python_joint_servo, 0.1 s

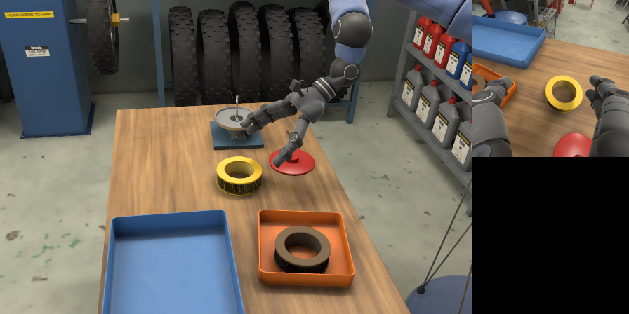R joints 115 49 -115 133 -56 -42 -113, 780 -181 151, 79 12 -60, 15 -99 -1, 146, tips 0 -85 177, 15 84 178, -15 83 178. Torso joints 539. Camera 1123 793 805, -22 -80 -56, -97 25 3
arm.servo_j([2.016, 0.853, -1.999, 2.313, -0.985, -0.730, -1.974])
arm.gripper.move(0.146)
arm.move_thumb(0.000, -0.085, 0.177)
arm.move_index(0.015, 0.084, 0.178)
arm.move_middle(-0.015, 0.083, 0.178)
torso.move(0.539)

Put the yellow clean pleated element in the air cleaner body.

arm.servo_j([1.993, 0.907, -2.028, 2.309, -0.955, -0.770, -2.022])
arm.gripper.move(0.145)
arm.move_index(0.015, 0.084, 0.179)
torso.move(0.538)
